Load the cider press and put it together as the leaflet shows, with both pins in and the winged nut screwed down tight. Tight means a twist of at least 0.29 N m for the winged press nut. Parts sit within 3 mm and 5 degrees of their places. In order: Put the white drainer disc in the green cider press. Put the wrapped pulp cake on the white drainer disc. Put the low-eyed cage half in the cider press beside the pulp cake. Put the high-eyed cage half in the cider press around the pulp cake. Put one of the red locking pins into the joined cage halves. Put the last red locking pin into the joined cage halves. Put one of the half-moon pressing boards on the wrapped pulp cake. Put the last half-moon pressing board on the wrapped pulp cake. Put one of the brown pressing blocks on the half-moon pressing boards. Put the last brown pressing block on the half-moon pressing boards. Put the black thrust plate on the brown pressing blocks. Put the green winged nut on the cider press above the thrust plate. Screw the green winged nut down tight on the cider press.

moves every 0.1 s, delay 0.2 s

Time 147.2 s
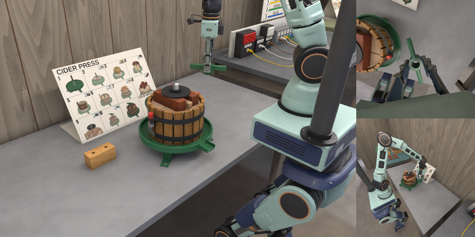C529 R528601539500600500518500598040e563486473

R465477449499494500500
R465480450499494500500
R465483450499494500500
R467488453500494501500
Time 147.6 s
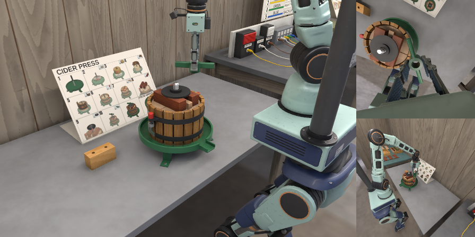C529 R515593521501600500511500599040e569483466

R472496459500495501500e495501488
R480502471499496501500e491503490
R488507484499498500500e491503495
R495507494
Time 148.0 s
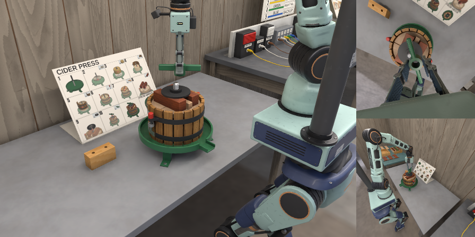C529 R501590502500600500503500600040e570483461

R499504498
hold
hold
hold
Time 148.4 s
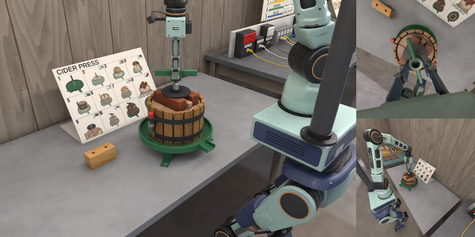C529 R499592499501600500502500600040e567483459

hold
R500500500
R500502500
R501503499500499500500
R501502499
R501502499
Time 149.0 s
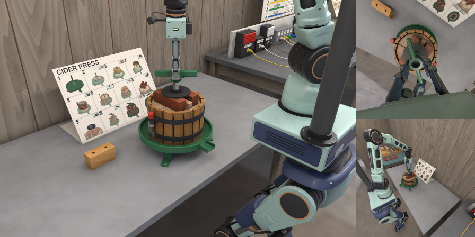C529 R499593499500600500501500600040e567484459

R500503500
R500504500
R500504500
R501504500
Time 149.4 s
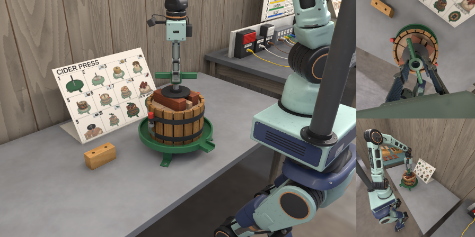C529 R499595499500600500501500600040e566484459

R501504500
R500503500
R500499500
hold
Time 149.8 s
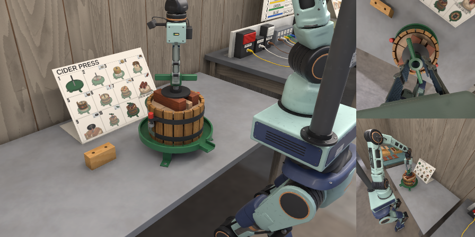C529 R499596499500600500501500600040e566484459

hold
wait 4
R500500500500501500500
R500501500500509500500
R500501501500519500500
